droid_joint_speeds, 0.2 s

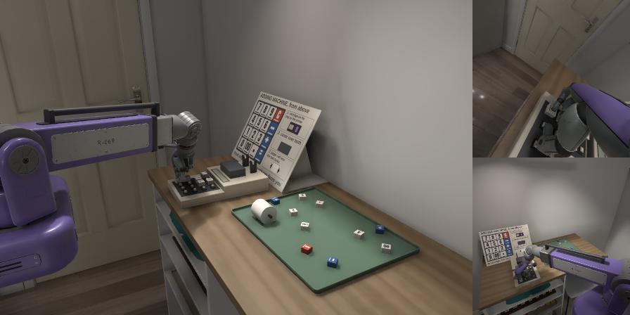R joints -29 82 47 28 -68 -62, 491 339 48, -6 -12 -99, 9 99 -13, 14, tips 17 24 104, 18 69 103, 6 36 86, -9 31 78, -18 32 70. Torso joints 695. Base. Camera 163 -818 558, 40 85 -34, 90 -44 -4

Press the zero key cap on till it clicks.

[0.04, 0.18, -0.014, -0.05, -0.12, 0.19, 0.82, 0.000, 0.000, 0.000, 0.000, 0.005, 0.006, 0.000, 0.000, 0.000, 0.000, 0.000, 0.000, 0.000, 0.000, 0.000, 0.001, 0.000, 0.000, 0.00]
